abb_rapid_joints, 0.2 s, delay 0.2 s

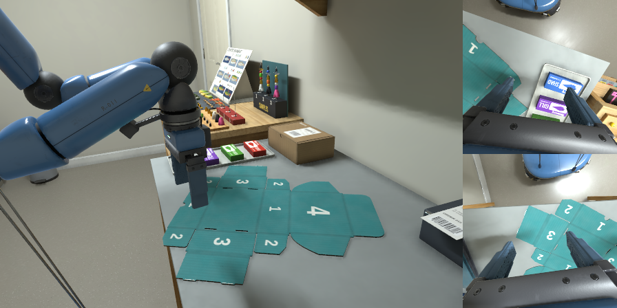R joints 0 5 108 0 -113 0, 455 -217 172, 0 0 -100, 0 100 0, 94. L joints -2 18 85 0 -103 2, 542 198 138, 0 0 -100, 0 100 0, 94. Torso joints 816. Base. Camera 318 -732 449, 37 85 -38, 90 -43 -6
T_ROB_R: MoveAbsJ [0.3,5.1,108.3,0.0,-113.5,-0.3], vmax, fine, tool0;
T_ROB_R: g_MoveTo 94.0;
T_ROB_L: MoveAbsJ [-2.3,17.6,85.5,0.0,-103.1,2.3], vmax, fine, tool0;
T_ROB_L: g_MoveTo 94.0;
Set_torso [816.2];
Set_base [0.0,0.0,0.0];

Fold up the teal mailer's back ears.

T_ROB_R: MoveAbsJ [0.4,5.1,108.3,0.0,-113.4,-0.4], vmax, fine, tool0;
T_ROB_L: MoveAbsJ [-2.3,17.6,85.4,0.0,-103.1,2.3], vmax, fine, tool0;
Set_base [63.3,58.2,-7.4];
